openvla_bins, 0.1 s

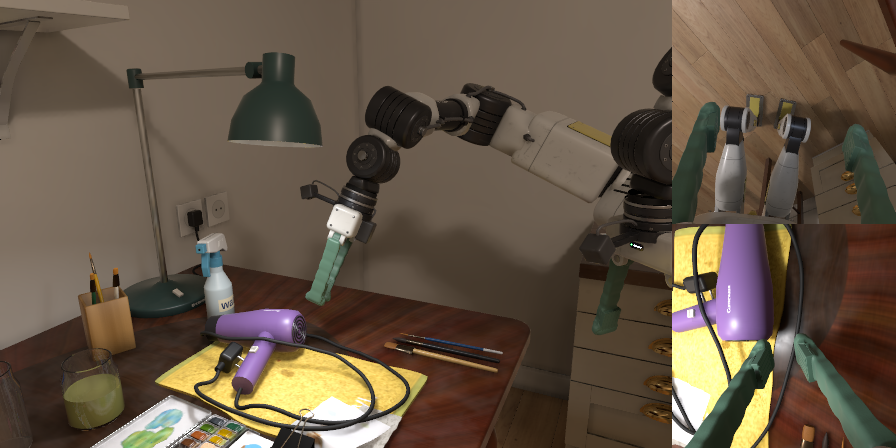R -28 121 881, -37 92 14, 26 -4 97, 22. L 377 152 608, 13 95 29, -25 -25 93, 124. Camera 441, -4 -96 -27

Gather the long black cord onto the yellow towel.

117 130 136 129 126 126 45 128 128 128 128 128 128 255
